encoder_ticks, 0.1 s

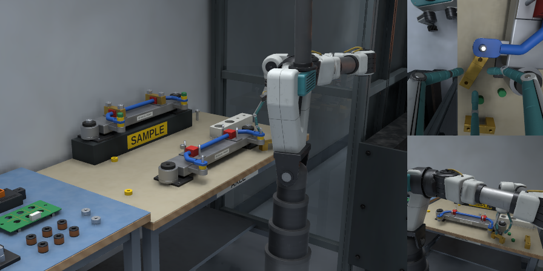R joints 98 117 -101 125 -96 87 -133, 234 -479 891, -1 0 -100, 79 -62 0, 56, tips 0 -34 199, 30 18 200, -30 17 199. Torso joints 342. Base. Camera -466 1726 1648, 40 -86 -32, -91 -42 0
3168,3376,895,3470,954,3037,534,56,0,-34,199,30,18,200,-30,17,199,342,0,0,2048

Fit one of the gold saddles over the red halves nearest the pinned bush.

3166,3375,892,3472,951,3032,536,56,0,-34,199,30,18,199,-30,17,199,342,0,0,2048
